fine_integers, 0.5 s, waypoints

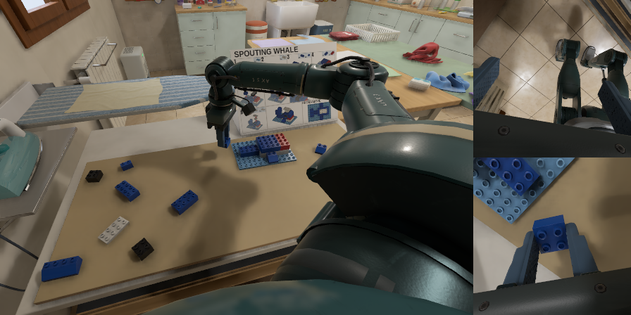R 487 -402 902, 1 0 -100, -44 90 -1, 30. L 301 282 1125, 0 0 -100, 0 -100 0, 110. Base. Head -45 43. Camera 88 -59 1307, 52 -52 -68, -71 -71 0
48726,-40177,90172,-7151,30474,-100,3047,30066,28182,112481,31416,-1,-3,11000,0,0,0,-7868,7434

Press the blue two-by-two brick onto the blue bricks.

45995,-43089,92079,-12102,28919,-51,1949,30060,28187,112527,31415,-1,4,11000,14,0,4,-7864,7432
